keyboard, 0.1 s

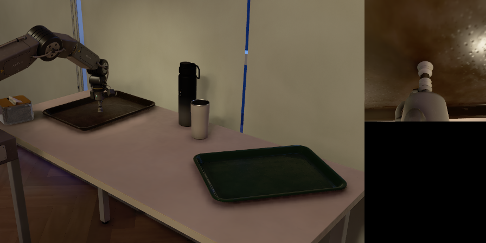R -357 677 1830, 0 100 0, -54 0 -84, 0. Base. Camera 1436, 0 37 93, 100 0 0

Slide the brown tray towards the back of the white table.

> f1 z40
